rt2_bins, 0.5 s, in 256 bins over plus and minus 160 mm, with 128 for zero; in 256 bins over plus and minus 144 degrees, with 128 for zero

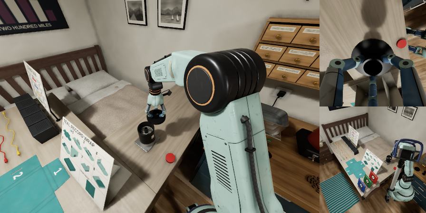R 512 32 239, -1 -1 -100, -94 35 0, 43, tips 0 -29 145, 26 15 145, -25 15 145. Base. Camera 51 181 719, 70 -26 -66, -35 -94 0

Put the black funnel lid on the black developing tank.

0 104 193 97 128 128 137 205 128 128 128 129 127 128 128 128 128 128 128 128
